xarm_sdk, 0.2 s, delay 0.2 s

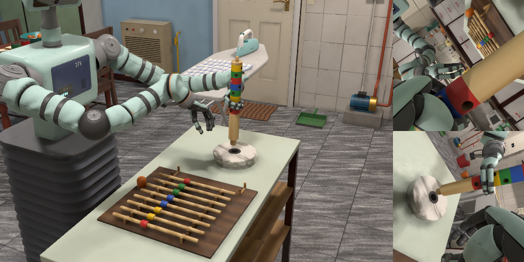R 527 141 1023, 35 -13 -93, 33 94 -1, 22, tips 13 22 104, 18 57 106, 3 57 105. L 587 314 1050, 81 -54 -24, 54 84 -8, 0, tips 12 -34 100, 17 -46 102, 4 -43 100. Base. Camera 1142 -1078 1657, -42 80 -42, 89 46 -2
right.set_servo_cartesian([527.1, 140.9, 1022.5, -179.3, 22.1, 160.9])
right.set_gripper_position(235)
right.move_thumb(12.7, 21.8, 104.2)
right.move_index(17.7, 56.7, 105.5)
right.move_middle(3.5, 56.6, 105.2)
left.set_servo_cartesian([586.6, 314.1, 1049.8, -161.0, 75.3, 165.8])
left.set_gripper_position(0)
left.move_thumb(12.5, -34.0, 100.3)
left.move_index(16.6, -45.8, 101.6)
left.move_middle(3.5, -42.9, 99.9)
base.move(0.0, 0.0, 0.0)

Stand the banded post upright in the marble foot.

right.set_servo_cartesian([530.3, 150.0, 1022.1, -180.0, 21.9, 161.4])
right.set_gripper_position(230)
right.move_thumb(12.7, 21.5, 104.6)
right.move_middle(3.5, 56.2, 105.4)
left.set_servo_cartesian([586.5, 312.9, 1046.4, -161.5, 75.0, 165.4])
left.move_thumb(15.8, -52.9, 91.1)
left.move_index(16.9, -31.6, 95.9)
left.move_middle(3.6, -43.4, 99.1)
